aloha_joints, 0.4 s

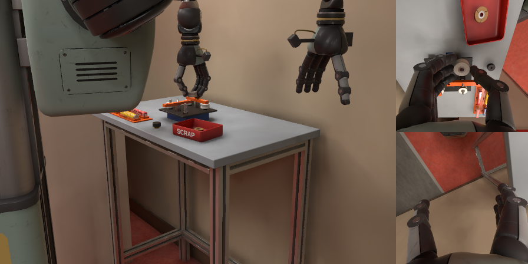R joints 118 -6 -117 72 -70 36 78, 563 61 183, 0 0 -100, 0 100 0, 126, tips 0 -75 145, 23 74 147, 0 74 147, -23 74 147. L joints 3 112 -14 117 -69 14 131, 371 512 120, 1 -1 -100, -97 -26 -1, 28, tips 0 23 145, 23 -19 147, 0 -23 147, -23 -20 146. Torso joints 728. Base. Camera 24 -720 353, 27 92 -28, 96 -29 -1
[0.047, 1.949, -0.253, 2.035, -1.204, 0.252, 2.289, 0.22, 0.000, 0.023, 0.145, 0.023, -0.019, 0.147, 0.000, -0.023, 0.147, -0.023, -0.020, 0.146, 2.063, -0.105, -2.047, 1.259, -1.214, 0.623, 1.360, 1.00, 0.000, -0.075, 0.145, 0.023, 0.074, 0.147, 0.000, 0.074, 0.147, -0.023, 0.074, 0.147, 0.728, 0.000, 0.000, 0.000]

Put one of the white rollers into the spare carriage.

[0.128, 1.945, -0.410, 1.972, -1.170, 0.235, 2.277, 0.10, 0.000, 0.019, 0.144, 0.023, -0.019, 0.146, 0.000, -0.017, 0.146, -0.023, -0.019, 0.146, 2.063, -0.104, -2.047, 1.260, -1.214, 0.623, 1.359, 1.00, 0.000, -0.075, 0.145, 0.023, 0.074, 0.147, 0.000, 0.074, 0.147, -0.023, 0.074, 0.147, 0.728, 0.000, 0.000, 0.001]
